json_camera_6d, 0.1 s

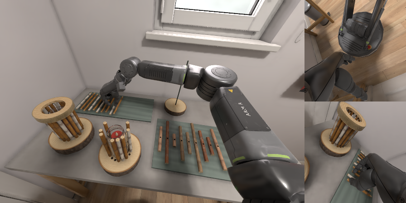R -200 12 533, -8 74 67, -100 -8 -2, 6, tips 15 32 124, 15 62 125, 7 43 74, -10 41 66, -21 40 59. L -341 504 348, -54 66 52, -84 -42 -33, 96, tips 15 12 123, 21 -106 124, 4 -106 125, -13 -107 122, -28 -104 102. Base. Head -24 32. Camera 1270, 7 -76 -65
{"right": {"position": [-0.200, 0.012, 0.533], "rotation": [-0.036, 0.672, -0.740, -0.996, -0.081, -0.025], "gripper": 0.006, "thumb": [0.015, 0.032, 0.124], "index": [0.015, 0.062, 0.125], "middle": [0.007, 0.043, 0.074], "ring": [-0.010, 0.041, 0.066], "little": [-0.021, 0.040, 0.059]}, "left": {"position": [-0.341, 0.504, 0.348], "rotation": [0.001, 0.619, -0.785, -0.842, -0.423, -0.334], "gripper": 0.096, "thumb": [0.015, 0.012, 0.123], "index": [0.021, -0.106, 0.124], "middle": [0.004, -0.106, 0.125], "ring": [-0.013, -0.107, 0.122], "little": [-0.028, -0.104, 0.102]}, "base": [0.000, 0.000, 0.000], "head": [-0.423, 0.558]}

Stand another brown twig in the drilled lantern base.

{"right": {"position": [-0.209, 0.010, 0.585], "rotation": [-0.043, 0.658, -0.752, -0.997, -0.079, -0.011], "gripper": 0.006, "thumb": [0.015, 0.031, 0.124], "index": [0.015, 0.062, 0.125], "middle": [0.007, 0.043, 0.074], "ring": [-0.010, 0.040, 0.066], "little": [-0.022, 0.040, 0.058]}, "left": {"position": [-0.341, 0.504, 0.348], "rotation": [0.001, 0.619, -0.785, -0.842, -0.423, -0.335], "gripper": 0.096, "thumb": [0.015, 0.012, 0.123], "index": [0.021, -0.106, 0.124], "middle": [0.004, -0.106, 0.125], "ring": [-0.013, -0.107, 0.122], "little": [-0.028, -0.104, 0.102]}, "base": [0.000, 0.000, 0.000], "head": [-0.423, 0.558]}
